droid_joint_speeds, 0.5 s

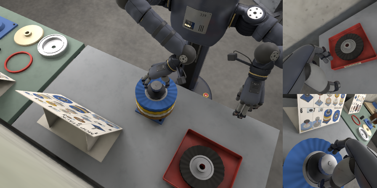R joints 120 3 -116 98 99 -97 149, 477 -29 209, 0 0 -100, 44 -90 0, 77, tips 15 1 124, 24 93 125, 6 93 125, -10 40 65, -21 39 59. L joints 75 74 -51 131 68 -96 63, 450 311 271, 0 0 -100, -98 -22 0, 57, tips 15 -11 124, 24 -82 125, 6 -83 126, -10 -40 66, -21 -40 59. Torso joints 668. Base. Camera 948 176 994, -44 -27 -86, -48 88 -3

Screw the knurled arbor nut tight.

[0.27, 0.40, 0.11, 0.36, -0.14, 0.08, -0.57, 0.00, 0.001, -0.030, -0.002, -0.001, 0.031, -0.002, 0.000, 0.031, 0.000, 0.000, 0.000, 0.000, 0.000, 0.000, 0.000, 0.02, -0.01, 0.01, -0.01, 0.01, -0.02, 0.00, 0.41, 0.000, 0.000, 0.000, 0.000, 0.000, 0.000, 0.000, 0.000, 0.000, 0.000, 0.000, 0.000, 0.000, 0.000, 0.000, -0.005, 0.000, 0.000, 0.000]
